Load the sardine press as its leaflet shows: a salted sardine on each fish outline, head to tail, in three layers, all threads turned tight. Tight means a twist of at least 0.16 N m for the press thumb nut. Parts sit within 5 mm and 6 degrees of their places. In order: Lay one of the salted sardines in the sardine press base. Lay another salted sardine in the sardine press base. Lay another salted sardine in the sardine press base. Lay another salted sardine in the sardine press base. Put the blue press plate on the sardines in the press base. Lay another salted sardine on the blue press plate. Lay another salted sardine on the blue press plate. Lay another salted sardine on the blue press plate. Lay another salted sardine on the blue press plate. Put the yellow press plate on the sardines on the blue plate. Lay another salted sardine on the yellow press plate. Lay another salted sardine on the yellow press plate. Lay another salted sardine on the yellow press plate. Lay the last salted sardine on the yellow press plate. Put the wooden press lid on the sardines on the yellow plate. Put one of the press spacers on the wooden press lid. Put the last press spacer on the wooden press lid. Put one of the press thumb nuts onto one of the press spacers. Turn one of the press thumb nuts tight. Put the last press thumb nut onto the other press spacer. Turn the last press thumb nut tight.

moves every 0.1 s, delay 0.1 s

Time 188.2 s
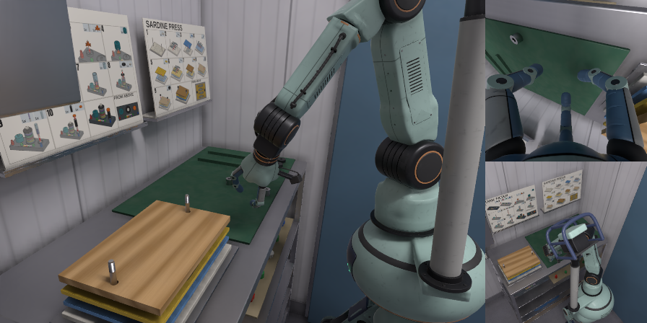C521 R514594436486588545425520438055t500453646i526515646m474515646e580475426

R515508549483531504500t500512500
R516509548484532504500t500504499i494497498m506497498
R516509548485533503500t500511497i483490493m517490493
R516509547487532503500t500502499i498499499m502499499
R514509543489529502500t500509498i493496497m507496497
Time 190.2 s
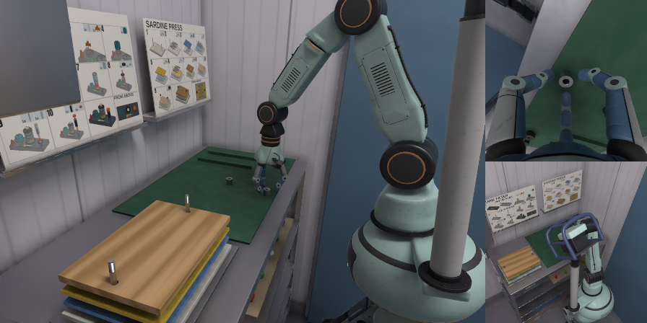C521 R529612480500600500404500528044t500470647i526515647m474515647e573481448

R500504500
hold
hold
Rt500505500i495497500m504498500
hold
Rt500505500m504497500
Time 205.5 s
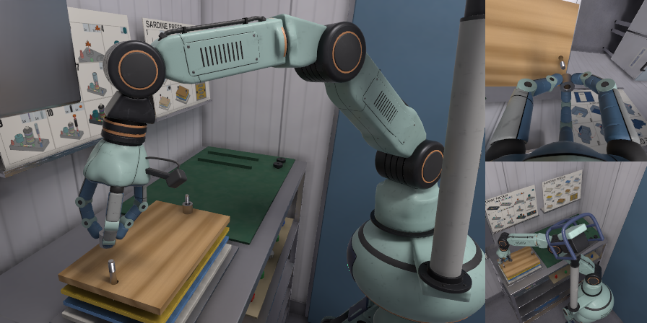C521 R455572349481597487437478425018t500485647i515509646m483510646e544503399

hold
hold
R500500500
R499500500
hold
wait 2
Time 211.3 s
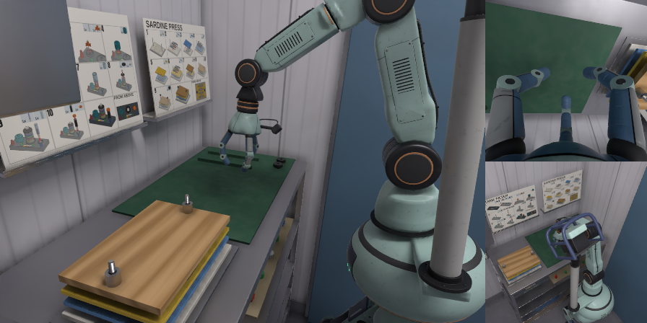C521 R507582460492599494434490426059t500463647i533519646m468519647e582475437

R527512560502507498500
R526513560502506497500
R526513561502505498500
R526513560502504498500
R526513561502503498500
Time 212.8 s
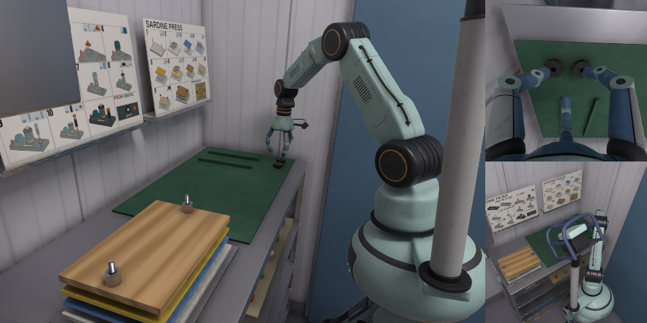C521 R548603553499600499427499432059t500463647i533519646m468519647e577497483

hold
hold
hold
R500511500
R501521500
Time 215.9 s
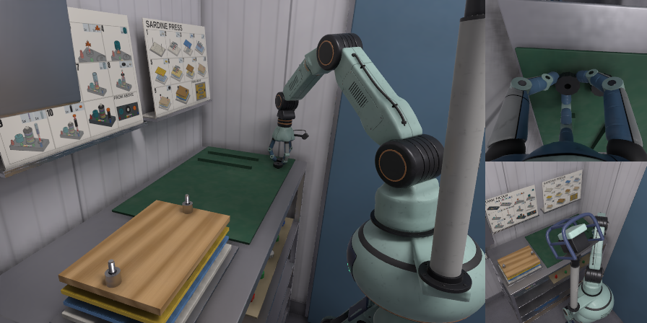C521 R550615557500600500427500431032t500479646i522513646m479512646e576503489

R490469480500493500500
R480472462500486500500
R474473452500482500500
R472475448499481499500t500514494i485491493m517489492
R471477446499479499500t500515493i483489491m519488490
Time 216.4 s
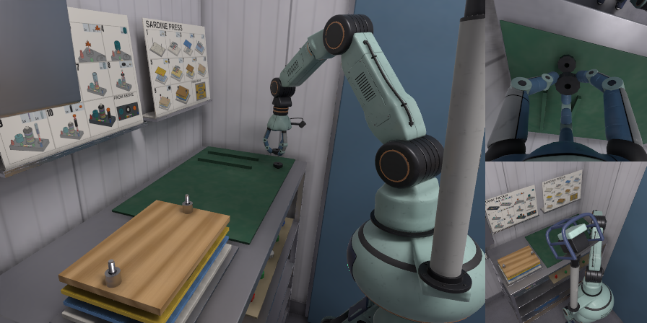C521 R542599540500600501443501418032t500479646i522513646m479512646e576492476

R471480446499478500500t500517492i481488490m521487489
R470482444499477500500
R470484444499476500500
R470486444499475500500
R470487443499475500500
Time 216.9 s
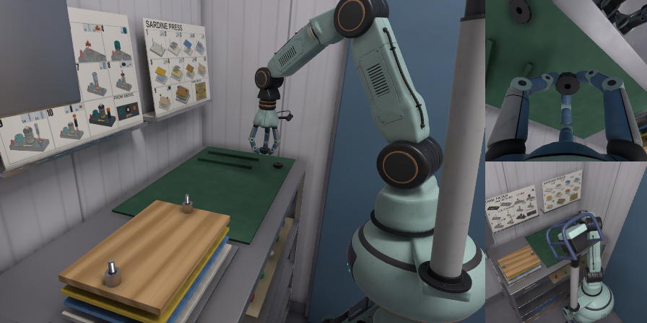C521 R526589510500600501483501401031t500479646i522513646m479512646e576482456

R470487444499475500500
R470488445499474500500
R470489444499473500500
R471489444499473500500
R471489444499474500500
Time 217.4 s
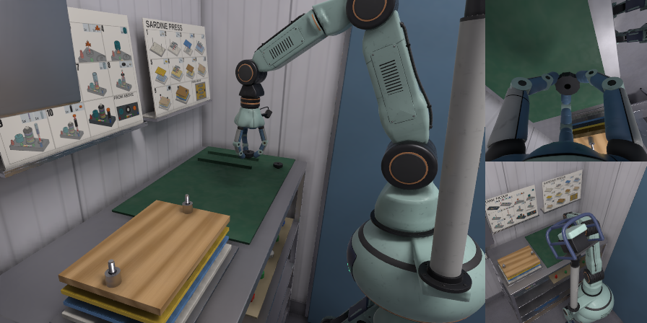C521 R510582479501600501531501405031t500479646i522513646m479512646e577478443

R470489443498474501500
R470490443499473501500
R470491443499473500500
R470491442499474500500
R470491443499476500500
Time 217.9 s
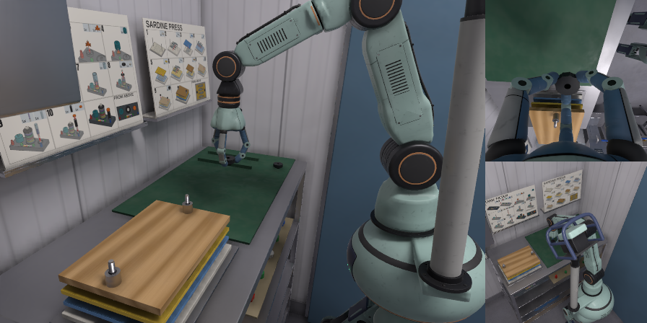C521 R495576448500600501573500432031t500479646i522513646m479512646e574478435

R470490442499476500500
R470491442499477500500
R473492446499479500500
R476494453499482500500
R481495463499486501500
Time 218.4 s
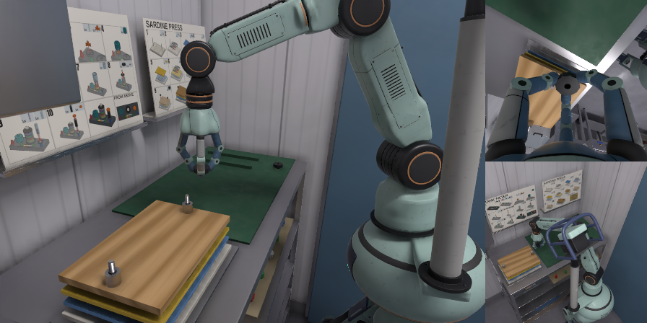C521 R480571418501600501595500468031t500479646i522513646m479512646e564482427

R486497473499490501500
R493498485t500514494i485490492m518489491
Rt500512495i488491494m515491493
hold
hold
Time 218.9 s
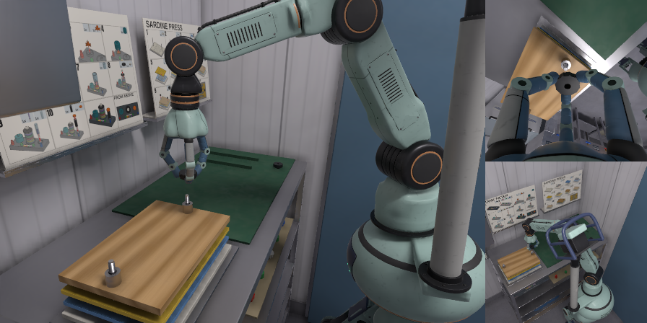C521 R475570408500600500598500479031t500479646i522513646m479512646e558486423

R498511500
R496522500
R497522500
R499516500
R500511500
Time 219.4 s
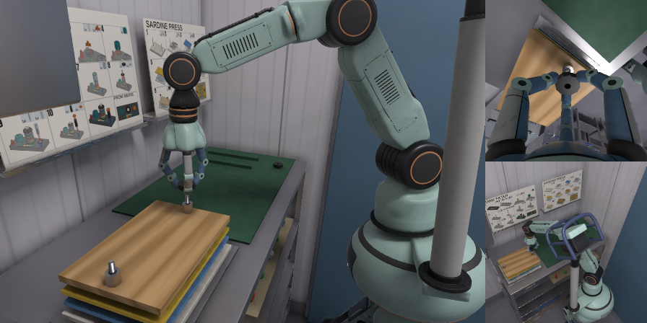C521 R474578408500600500598500479031t500479646i523513646m479512646e556487423

R500508500
R500507500
R500507500
R500507501
R500507501
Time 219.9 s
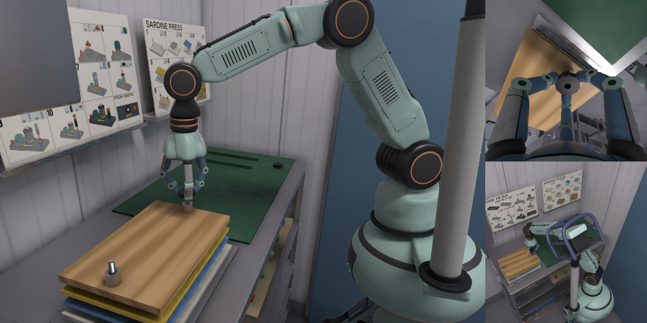C521 R474582408500600500598500479031t500479646i523513646m479512646e555488423

R500505500
Ri485492493m515489492
Rt500514494i483490492m517488491
Rt500516493i482489491m519487490
Rt500512495i485491493m516490492
Rt500504498i495497498m506497498
Rt500499500i501501500m499501500
Rt500497500i503502500m497502500
R500501500t500495500i504502500m496502500
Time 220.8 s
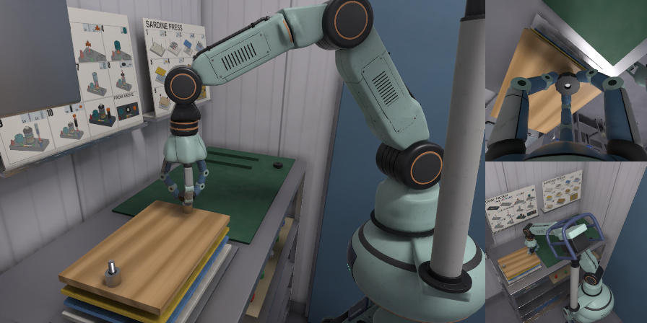C521 R474584408500600500598500479033t500478646i523513646m478513647e554489423

Rt500480500i516509500m485508500
Rt500482500i513507501
Rt500488500i508504501m490505500
Rm497502500
hold
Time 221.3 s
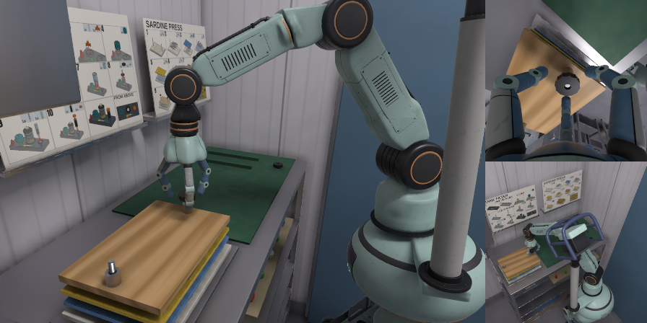C521 R474584408500600500598500479067t500459647i536521647m464520647e554489423

hold
R501500500
R502499500
R504499500
R506500499
R506500499
R507499499
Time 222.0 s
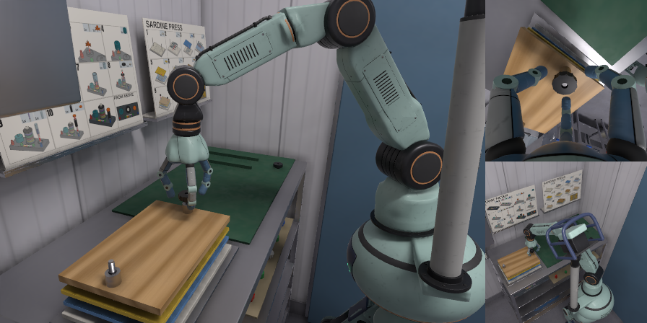C521 R476584408500600500598500479067t500459647i536520647m464521647e555488423

R507499499
R507500499
R506499499
R506499500
R508500506
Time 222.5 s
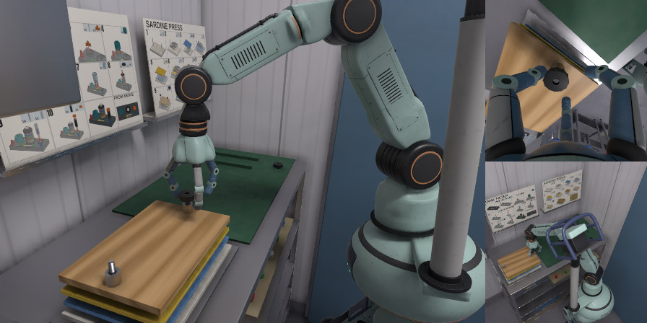C521 R479584407500600500598500479068t500457647i536520647m464521647e558486423

R511500513
R515500512t500506499
R518500507t500507499
R517500498t500508499
R515500490
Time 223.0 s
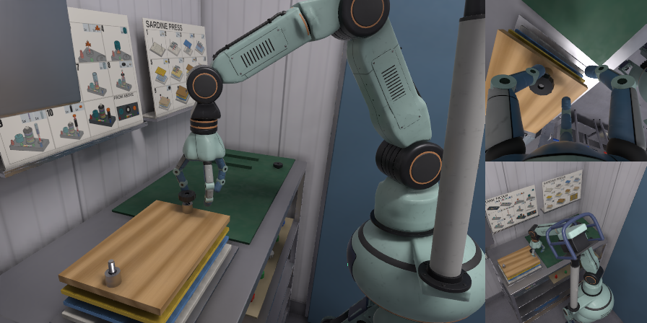C521 R485584412500600500598500479069t500455647i536520647m464521647e563483425

R509500484t500506499
R503500478t500504499
R496501477t500499500
R489502481t500495502
R484501487t500492502
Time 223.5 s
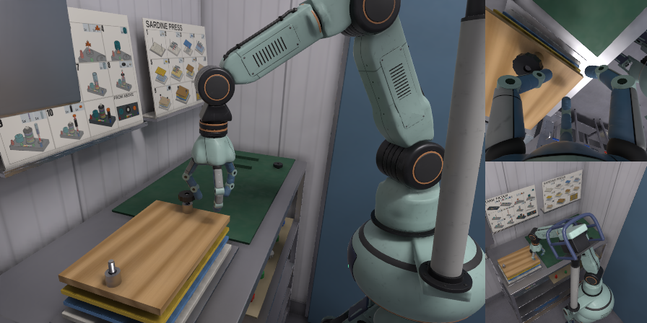C521 R490583404500600501598500478061t500468645i536520647m464521647e565482423

R483501494t500490502
R483501502t500487502
R484502511t500486503
R489501518t500487502
R496501523t500491501
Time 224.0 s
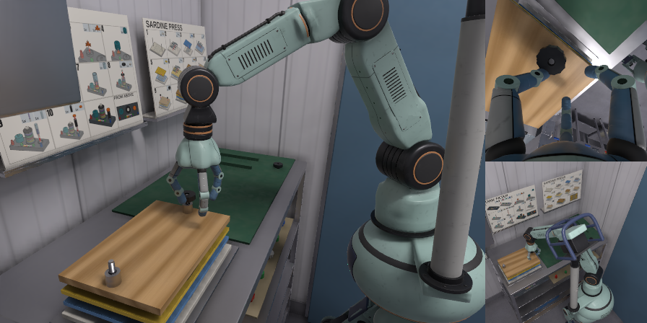C521 R482584401500600500598500480065t500460646i536520647m464521647e559485421

R504501522
R509500518t500501500
R513500512500500500500t500503500
R515500506t500505500
R516501498t500507499
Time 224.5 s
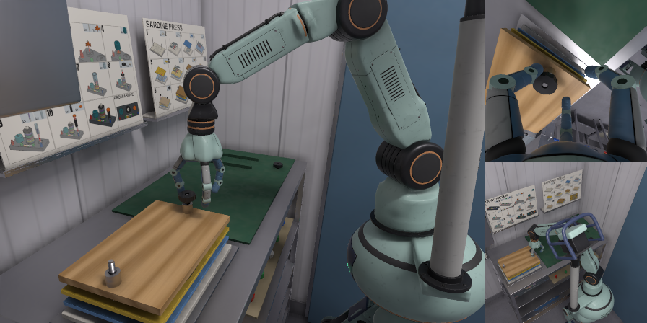C521 R484584411500600500598500479071t500451647i536520647m464521647e562484425

R514500491t500507499
R509500484t500508499
R503500478t500508499
R495500473
R488501478
